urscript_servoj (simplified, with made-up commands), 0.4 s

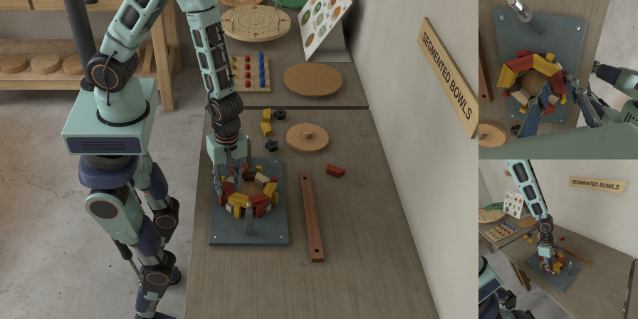R joints 13 29 -14 136 23 17 20, 328 -143 89, 0 0 -100, -93 -37 0, 41. Torso joints 440. Base. Camera 367 -1033 1042, -1 72 -69, 100 0 0
servoj([0.2226, 0.5011, -0.2454, 2.3733, 0.4092, 0.2981, 0.3575])
rq_move(179)
set_torso([0.440])
set_base([0.000, 0.000, 0.0000])

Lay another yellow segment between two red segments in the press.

servoj([0.0874, 0.4615, -0.3223, 2.3086, 0.3638, 0.4087, 0.4792])
set_base([0.000, 0.000, -0.0001])
